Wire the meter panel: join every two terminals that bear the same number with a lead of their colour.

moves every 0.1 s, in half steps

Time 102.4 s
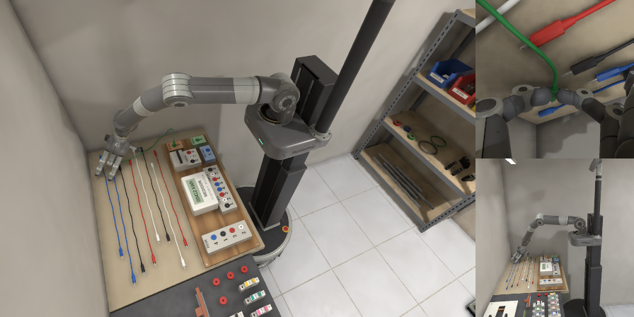C550 R375769456461591488493485401005t500484658i530604672m500512660r470602673e467637436

R500494502t500506497i500496502m500490495r500496502
R500488500500500500500i500495502r500496502
R500484500t500507496i500496502m500489494
R500480500t500505498i500496502m500493497r500497501
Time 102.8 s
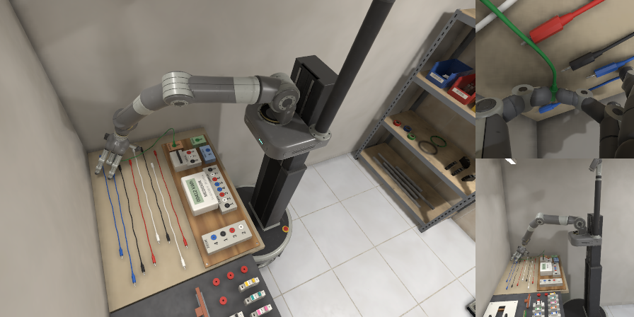C550 R375767456461591488493484402005t500484658i530599675m500511660r470597676e468636435

R502478500i500496502m500494497
R502484498i500497501r500498500
R500492498
Ri500499500
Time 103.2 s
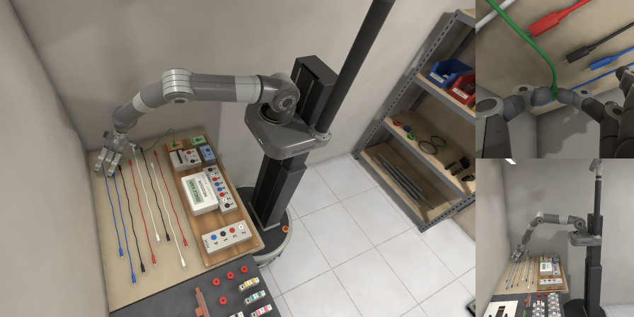C550 R375763456461591488493484402004t500484658i530595676m500512660r470594676e468633435

hold
R500500502
hold
hold
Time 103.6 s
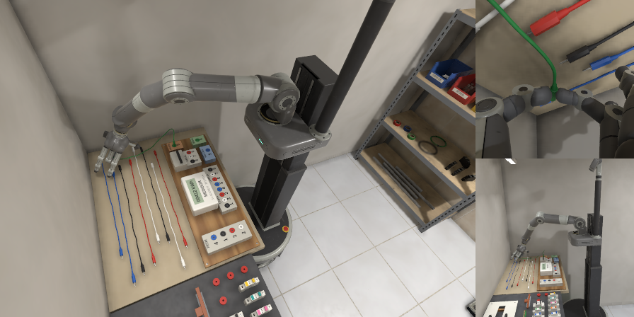C550 R375763456461591488493484402004t500484658i530594676m500512660r470594676e468633435

hold
R504478503t500506496i500503499m500491495r500503499
R509456506t500508495i500502499m500488493
R524442514505506505500t500509494m500486492r500501500
